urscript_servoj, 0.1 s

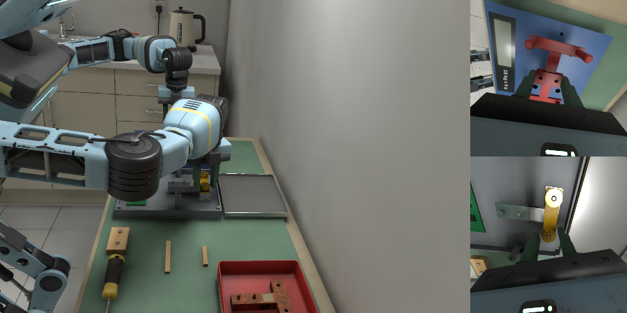R joints 115 13 -84 78 -96 93 -45, 559 -31 869, 0 1 -100, 94 33 0, 36. L joints 125 56 -89 112 -86 93 -35, 482 271 916, 1 0 -100, 100 -1 1, 50. Torso joints 357. Base. Camera 465 -927 1393, 16 89 -43, 99 -14 9
servoj([2.0087, 0.2281, -1.4596, 1.3699, -1.6759, 1.6316, -0.7767]) # right
rq_move(171) # right
servoj([2.1778, 0.9694, -1.5497, 1.9481, -1.5076, 1.6266, -0.6033]) # left
rq_move(140) # left
set_torso([0.357])
set_base([0.000, 0.000, 0.0000])

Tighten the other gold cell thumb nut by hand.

servoj([2.0176, 0.2315, -1.4733, 1.3760, -1.6684, 1.6206, -1.2959]) # right
servoj([2.1786, 0.9693, -1.5492, 1.9486, -1.5069, 1.6276, -0.6025]) # left
rq_move(163) # left
